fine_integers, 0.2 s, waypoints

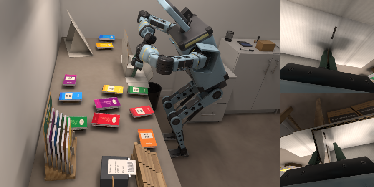R 462 -109 40, 51 1 -86, -2 100 0, 40. L 505 105 17, 28 2 -96, -3 100 1, 3. Base. Camera 807 1685 882, -19 -82 -53, -98 17 10
46248,-10894,3974,-276,26026,59,4000,50510,10544,1702,-408,28558,166,303,0,0,0

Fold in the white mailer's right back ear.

47610,-10960,2776,-269,26059,65,4000,50252,10499,-274,-208,28826,157,0,-1,-10,-3
